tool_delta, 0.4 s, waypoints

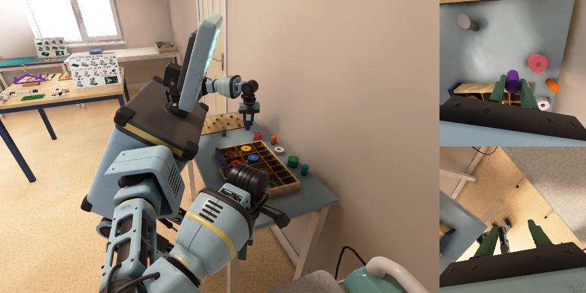R 53 538 365, 0 100 0, -24 0 -97, 63. L 149 600 1165, 0 100 1, 100 0 5, 29. Base. Camera 720, -1 54 84, 100 2 0

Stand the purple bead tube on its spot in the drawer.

R500500500 L409540516499499472496 B500500500
